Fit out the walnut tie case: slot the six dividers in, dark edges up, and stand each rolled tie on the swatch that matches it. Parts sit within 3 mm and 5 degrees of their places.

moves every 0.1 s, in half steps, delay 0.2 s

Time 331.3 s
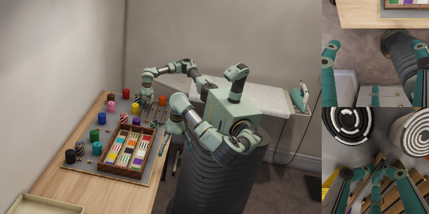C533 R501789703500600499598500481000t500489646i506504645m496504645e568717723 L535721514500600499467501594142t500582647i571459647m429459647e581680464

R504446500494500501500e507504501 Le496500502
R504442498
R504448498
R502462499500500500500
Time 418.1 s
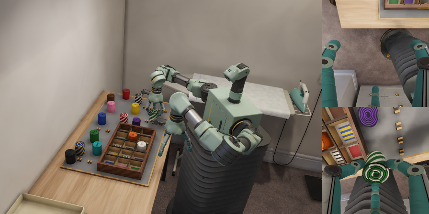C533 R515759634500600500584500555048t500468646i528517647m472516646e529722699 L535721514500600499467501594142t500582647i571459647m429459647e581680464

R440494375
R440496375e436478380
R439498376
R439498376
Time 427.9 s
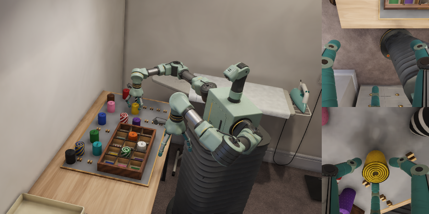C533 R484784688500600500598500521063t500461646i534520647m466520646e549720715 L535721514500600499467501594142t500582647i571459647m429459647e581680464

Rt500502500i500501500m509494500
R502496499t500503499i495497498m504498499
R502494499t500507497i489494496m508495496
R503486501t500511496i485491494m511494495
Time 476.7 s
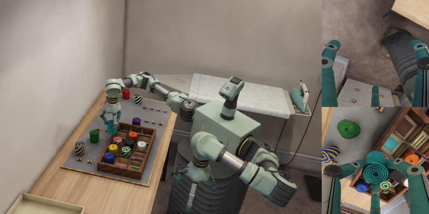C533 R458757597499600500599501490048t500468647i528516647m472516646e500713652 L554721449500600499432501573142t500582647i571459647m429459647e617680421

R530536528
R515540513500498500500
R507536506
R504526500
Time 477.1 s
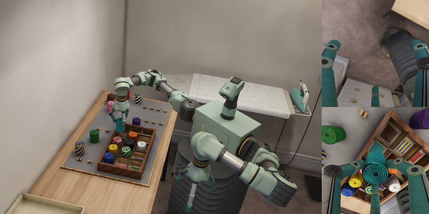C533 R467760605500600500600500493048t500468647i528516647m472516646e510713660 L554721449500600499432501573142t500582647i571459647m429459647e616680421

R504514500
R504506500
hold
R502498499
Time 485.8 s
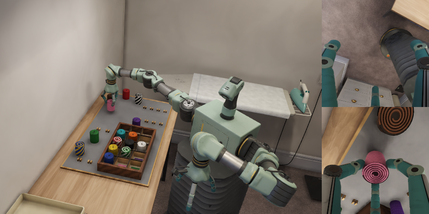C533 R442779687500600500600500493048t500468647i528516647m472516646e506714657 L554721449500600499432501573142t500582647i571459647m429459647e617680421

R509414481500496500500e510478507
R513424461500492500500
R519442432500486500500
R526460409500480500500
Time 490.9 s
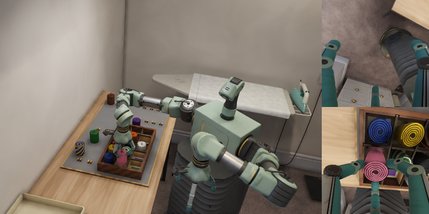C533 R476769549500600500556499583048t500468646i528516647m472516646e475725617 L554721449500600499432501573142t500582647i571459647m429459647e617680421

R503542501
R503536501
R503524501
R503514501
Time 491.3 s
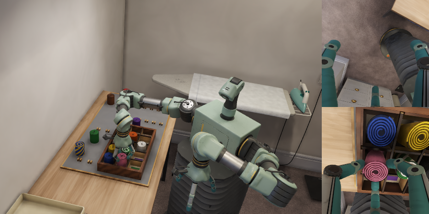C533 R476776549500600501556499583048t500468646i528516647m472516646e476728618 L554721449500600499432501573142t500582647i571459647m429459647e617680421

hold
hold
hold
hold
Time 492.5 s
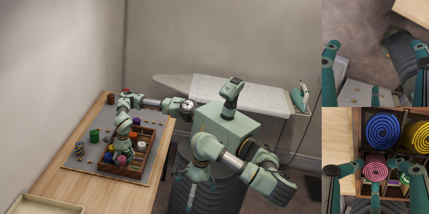C533 R476780549500600501556499583054t500465647i531518647m470517647e477730618 L554721449500600499432501573142t500582647i571459647m429459647e617680421

R465448516500508500500
R443454524500512500500
R417470534498518501500
R398482542498520501500
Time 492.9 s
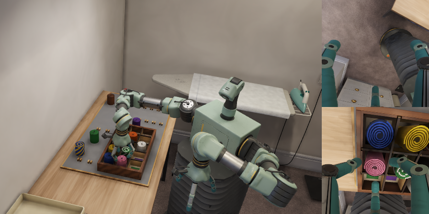C533 R474773550501600500557499582063t500460647i534520647m466520647e476726618 L554721449500600499432501573142t500582647i571459647m429459647e617680421

R386494548501522502500
R378498552501524502500
R378500550501524502500
R376500551501524502500
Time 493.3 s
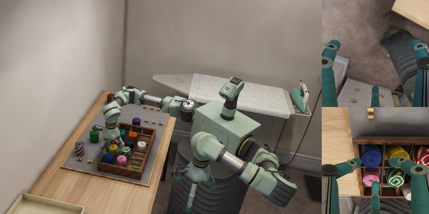C533 R458769556501600500566500575063t500460647i535520647m466520647e478723622 L554721449500600499432501573142t500582647i571459647m429459647e617680421

R378498552501524502500
R380498551501524502500
R388502547501522502500
R400506542501520502500
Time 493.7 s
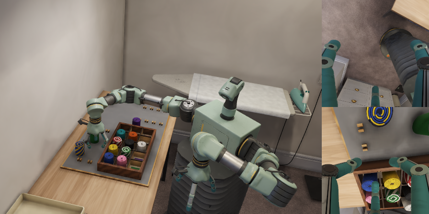C533 R437769565501600500576499565063t500460647i535520647m466520647e477722621 L554721449500600499432501573142t500582647i571459647m429459647e617680421

R422510531499516503500
R445512523499512503500
R471510513
R487506506
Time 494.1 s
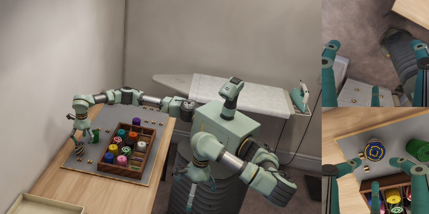C533 R419771572501600500583499556063t500460647i535520647m466520647e474721615 L554721449500600499432501573142t500582647i571459647m429459647e617680421

R499502503501502502500
hold
hold
hold
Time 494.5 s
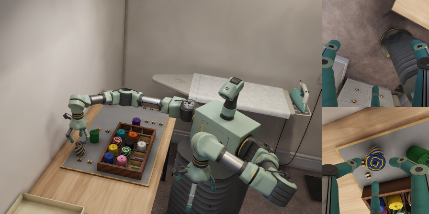C533 R414773574500600499585500553063t500460647i535520647m466520647e473722612 L554721449500600499432501573142t500582647i571459647m429459647e617680421

R502502499
R502508499501500502500
R504522498
R504534500
R504542500
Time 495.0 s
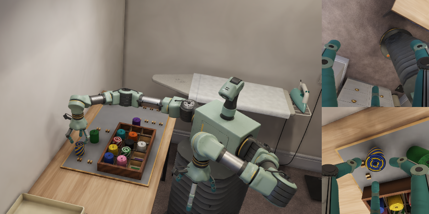C533 R414773574500600500585500553063t500460647i535520647m466520647e473722612 L554721449500600499432501573142t500582647i571459647m429459647e617680421

R503544501
R503536501
R504524500
R504512500
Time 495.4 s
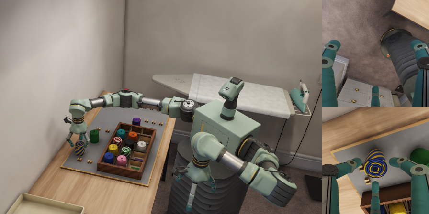C533 R414780574500600500585500553063t500460647i535520647m466520647e474725613 L554721449500600499432501573142t500582647i571459647m429459647e617680421

hold
hold
hold
Rt500504500i496498500m504498500
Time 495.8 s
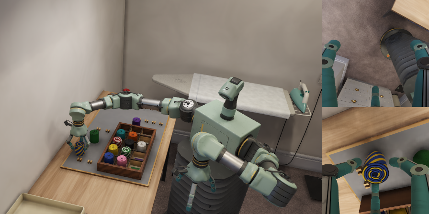C533 R414784574500600500585500553063t500460647i535520647m466520647e474727613 L554721449500600499432501573142t500582647i571459647m429459647e617680421

Rt500512500i489494500m510494500
Rt500512500i489494500m510494500
Rt500512500i489494500m510494500
R502494499t500502499i496498498m503498498
R502494499t500505497i491495496m508495496
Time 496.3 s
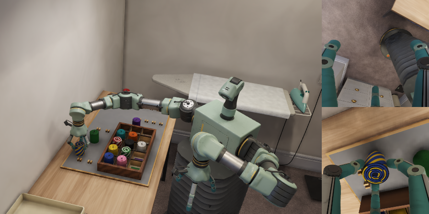C533 R414784574499600500585500553050t500468647i529517648m471517647e474727613 L554721449500600499432501573142t500582647i571459647m429459647e617680421

R502486499t500509496i487492494m513492494
R504472500t500510496m514493495
R504450500
R504430500
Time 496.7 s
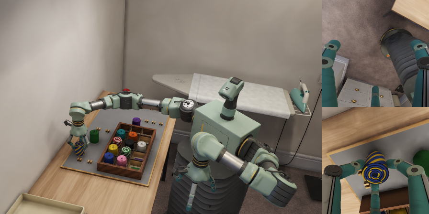C533 R414784574500600500585500553049t500468647i528516647m471516646e474727612 L554721449500600499432501573142t500582647i571459647m429459647e617680421

R508416503m513493496
R514410507i487492495
R531418519
R549430530
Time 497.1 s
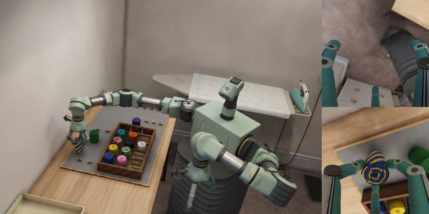C533 R414774574499600500585501553048t500468646i528516647m472516646e474722613 L554721449500600499432501573142t500582647i571459647m429459647e617680421

R576450546
R597464559499500498500
R612478567
R619484573
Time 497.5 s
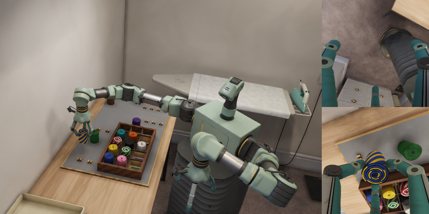C533 R421762578499600500585501553048t500468646i528516647m472516646e477717621 L554721449500600499432501573142t500582647i571459647m429459647e617680421

R623486576
R626486577
R626486577
R625486575
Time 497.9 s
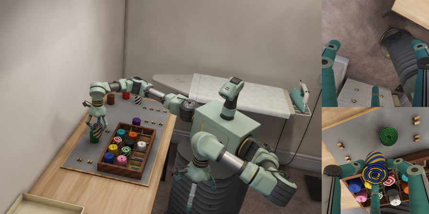C533 R440759590499600500585501553048t500468646i528516647m472516646e488716640 L554721449500600499432501573142t500582647i571459647m429459647e617680421

R625486575
R625486575
R623488576
R619490573e620488564
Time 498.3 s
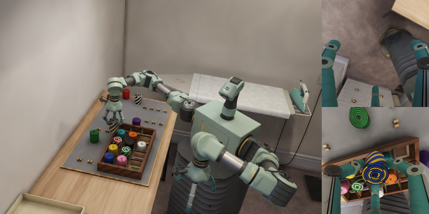C533 R460758603499600500585501553048t500468646i528516647m472516646e505712656 L554721449500600499432501573142t500582647i571459647m429459647e617680421

R607498565e612496552
R591508555e601504542
R567524540e574512527
R545536526
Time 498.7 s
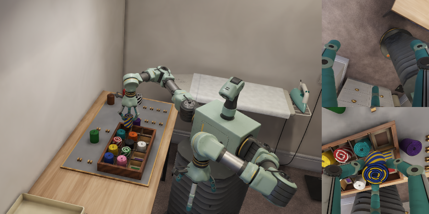C533 R480756615499600500585501553048t500468646i528516647m472516646e526709668 L554721449500600499432501573142t500582647i571459647m429459647e617680421

R523542511
R511538506
R504528500
R503516501
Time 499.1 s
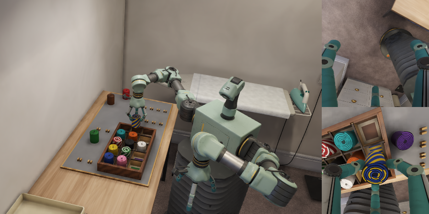C533 R489762620500600500585500553048t500468646i528516647m472516646e537711672 L554721449500600499432501573142t500582647i571459647m429459647e616680421

hold
hold
hold
R502500499
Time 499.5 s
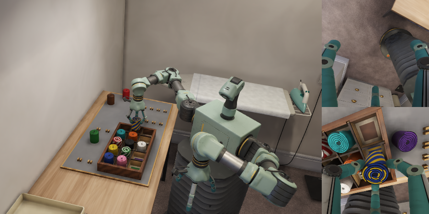C533 R489766620500600500585500553048t500468646i528516647m472516646e537713672 L554721449500600499432501573142t500582647i571459647m429459647e616680421

R504502498
R504508498501500502500
R504514500
R504526500
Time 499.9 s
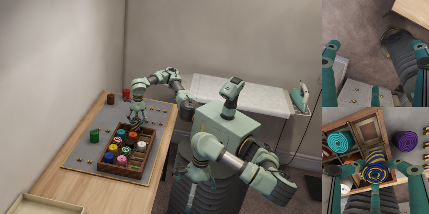C533 R489767620500600500585500553048t500468646i528516647m472516646e537713672 L554721449500600499432501573142t500582647i571459647m429459647e616680421

R503536501
R503546501
R503550501e496520502
R503548501e496520500
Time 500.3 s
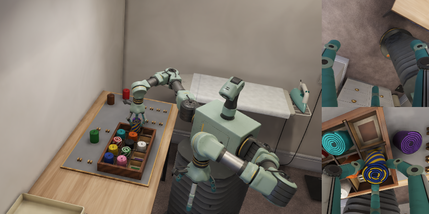C533 R490772620499600500585500553048t500468646i528516647m472516646e538714672 L554721449500600499432501573142t500582647i571459647m429459647e616680421

R504540500e497518499 Le498502501
R502528499e495510498
R504516498e495504498
Re497506499
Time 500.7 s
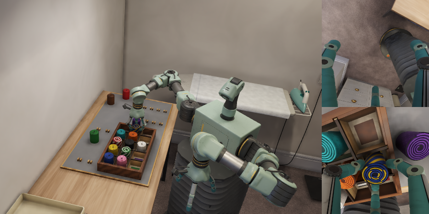C533 R490780621500600500585500553048t500468646i528516647m472516646e538717672 L554721449500600499432501573142t500582647i571459647m429459647e616680422

hold
R503500501
hold
hold
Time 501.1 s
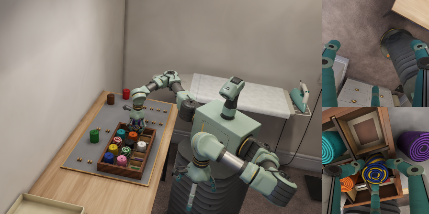C533 R490781620499600500585501553048t500468646i528516647m472516646e538718672 L554721449500600499432501573142t500582647i571459647m429459647e616680421

hold
R503498501
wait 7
Rt500507498i490495497m509495497
R503500501500498500500t500502499i497499499m503499499
Rt500499500i501500500m499500500
R503498501t500498500i502501500m498501500
R503488501t500497500i503501500m497502500
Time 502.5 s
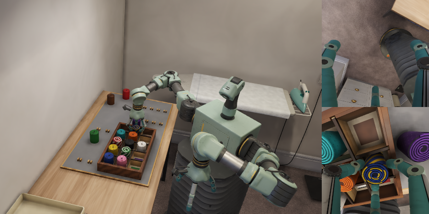C533 R490781620499600500585501553050t500468646i528517647m471516646e538718672 L554721449500600499432501573142t500582647i571459647m429459647e616680421

R503472501t500496500i505503500m496503500
R502452499t500496500
R504436498
R504430498500502500500t500498500
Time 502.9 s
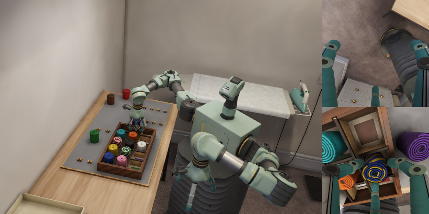C533 R489779621499600500584500554058t500464646i532518647m468518646e538717672 L554721449500600499432501573142t500582647i571459647m429459647e616680421

R504432500e495486498
R503448501e495490498
R503466501
R502482499
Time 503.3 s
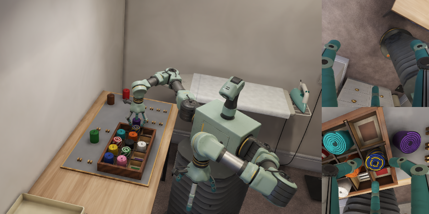C533 R490768620499600500585500553062t500461646i534520647m466519646e538714672 L554721449500600499432501573142t500582647i571459647m429459647e616680421

hold
hold
hold
R503498501
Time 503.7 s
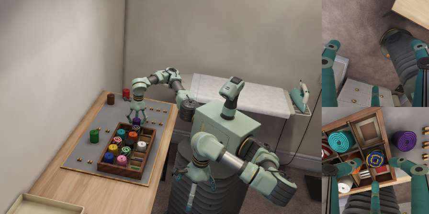C533 R490765620500600500585500553062t500461646i534520647m466519646e537713672 L554721449500600499432501573142t500582647i571459647m429459647e616680421

B495496498
B486488496
B475480493
B465472490
B457466487
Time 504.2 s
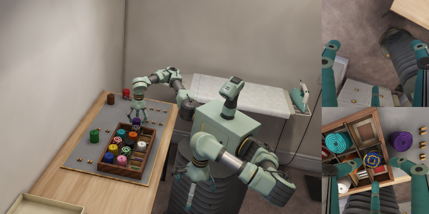C533 R491765624500600501585500552062t500461646i534520647m466519646e539713675 L554722451500600500432500574142t500582647i571459647m429459647e616680424

B451461486
B449459485
B448458485
B449459485
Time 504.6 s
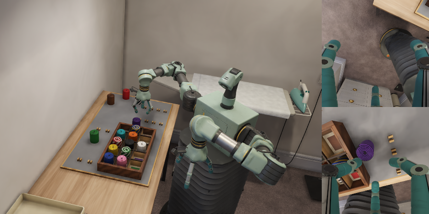C533 R498766653499600500587501549062t500461646i534520647m466519646e547713698 L555721478500600499435501576142t500582647i571459647m429459647e616680444

B452462486
B458467488
B466473490
B476480493
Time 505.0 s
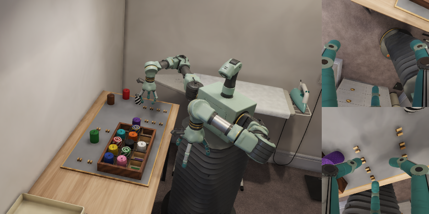C533 R505766683500600500589500545062t500461646i534520647m466519646e556713727 L555721506500600499438501579142t500582647i571459647m429459647e615680470

B486488495
hold
hold
hold
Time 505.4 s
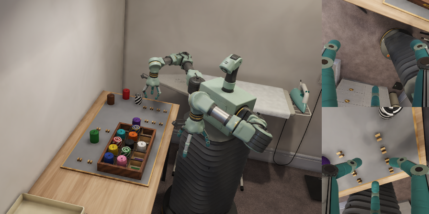C533 R510766696499600500590501544062t500461646i534520647m466519646e562713742 L557721519500600499440501580142t500582647i571459647m429459647e616680484

hold
hold
hold
hold
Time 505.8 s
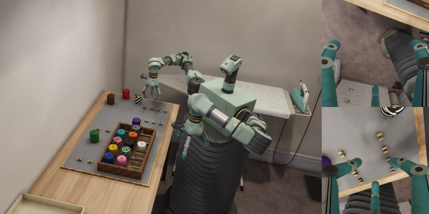C533 R509765695500600500590500544062t500461646i534520647m466519646e562713742 L556722517500600500440501580142t500582647i571459647m429459647e615680484

hold
hold
R497498499t500499500 L504498498
R489498505500502500500
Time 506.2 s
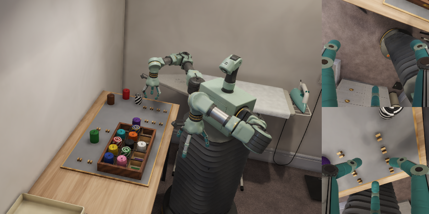C533 R510766696500600500590500544062t500461646i534520647m466519646e563713742 L556721518500600499440501580142t500582647i571459647m429459647e615680484

R471500509500504500500
R449500513500506500500
R422502516500508500500
R400502522500510500500
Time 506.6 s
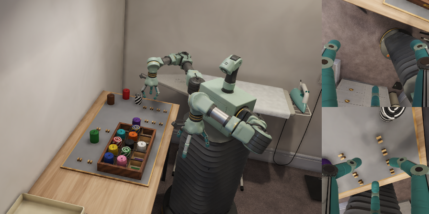C533 R507766696500600500591500543063t500460646i534520647m466519646e561713742 L556721518500600499440501580142t500582647i571459647m429459647e615680484

R386504524500512500500e414502476
R380504527501514502500e412508472
R377504526501514502500
R378502527501514502500
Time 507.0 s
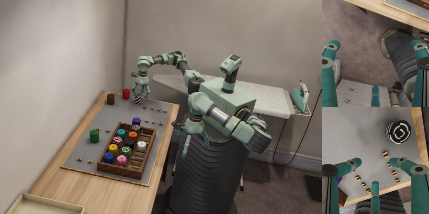C533 R490767700501600500593500537063t500460646i534520647m466519646e550712739 L556721518500600499440501580142t500582647i571459647m429459647e615680484

R377502526501512502500
R376504526501512502500
R376504526501512502500
R378506527503514501500
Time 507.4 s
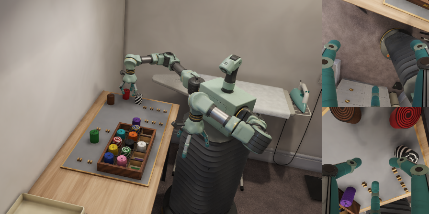C533 R468768705500600499595500530063t500460646i534520647m466519646e535713733 L556721518500600499440501580142t500582647i571459647m429459647e615680484

R388506525503512501500
R400510522503512501500
R422512516501508502500
R446512512501506502500
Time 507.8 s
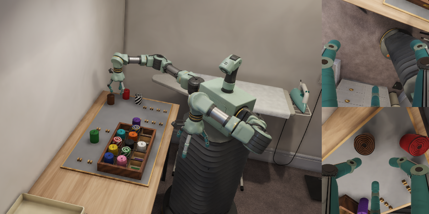C533 R448770709501600500597499523063t500460646i534520647m466519646e519714723 L556721518500600499440501580142t500582647i571459647m429459647e615680484

R470510507
hold
R498502501
hold
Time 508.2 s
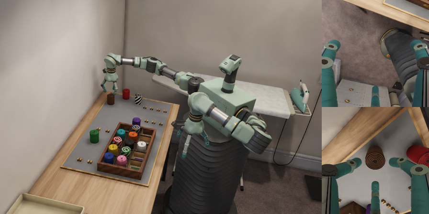C533 R438772711501600500598499519063t500460646i534520647m466519646e509717714 L556721518500600499440501580142t500582647i571459647m429459647e616680484

hold
hold
R503502501
R503508501
R503522501
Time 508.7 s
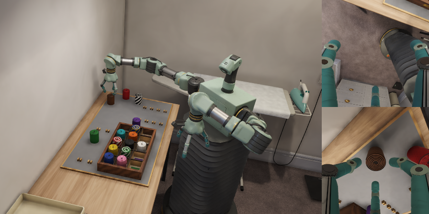C533 R438773711500600500598500519063t500460646i534520647m466519646e509717713 L556721518500600499440501580142t500582647i571459647m429459647e616680484

R504534500
R504542500
R504544500
R504534498
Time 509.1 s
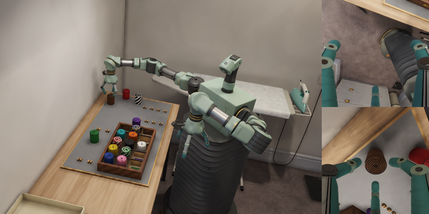C533 R438777711500600500598499519063t500460646i534520647m466519646e509718713 L556721518500600499440501580142t500582647i571459647m429459647e616680484

R504524498
hold
hold
hold
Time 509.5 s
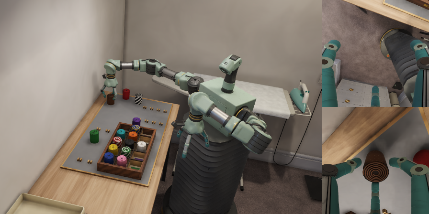C533 R438783711500600500598500519063t500460646i534520647m466519646e509719713 L556721518500600499440501580142t500582647i571459647m429459647e615680484

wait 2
R503496501498502501500t500503500i496498500m503498500
Rt500511500i489494500m510494500
Rt500511500
Rt500511500i489494500m510494500
R504496498t500501500i497498499m503499499
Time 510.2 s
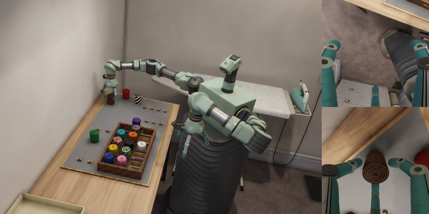C533 R438784712500600500598500519056t500464646i531518647m469518646e509719713 L556721518500600499440501580142t500582647i571459647m429459647e616680484

R504494498t500504498i492495496m508496497
R504488498t500508496i487492494m513493494
R504474498t500510496i486493494
R504456494501498502500
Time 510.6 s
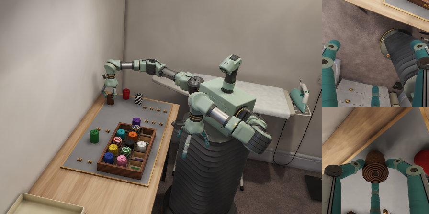C533 R438784711500600499598500518050t500467647i528516647m471516647e509719713 L556721518500600499440501580142t500582647i571459647m429459647e615680484

R508444488
R516440468
R524442447
R534454421
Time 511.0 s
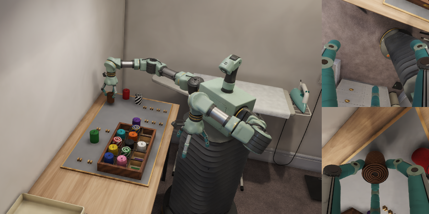C533 R438778711500600500598500519048t500468646i528516646m472516646e509718714 L556721518500600499440501580142t500582647i571459647m429459647e616680484

R540464400
R547474386
R550480378501500497500
R551482375
